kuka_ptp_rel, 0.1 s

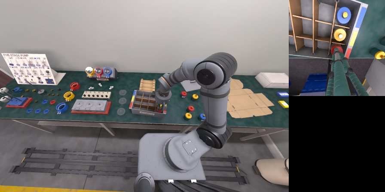R joints 63 -101 24 122 -10 39 -16, 373 49 94, -1 -1 -100, 70 -72 0, 15. Torso joints 741. Base. Head 0 54. Camera 13 169 765, 58 0 -81, 0 -100 0

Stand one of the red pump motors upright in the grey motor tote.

PTP_REL {A1 0.13, A2 -0.08, A3 0.94, A4 0.12, A5 0.34, A6 -1.23, A7 0.28}
GRIP(0.0)
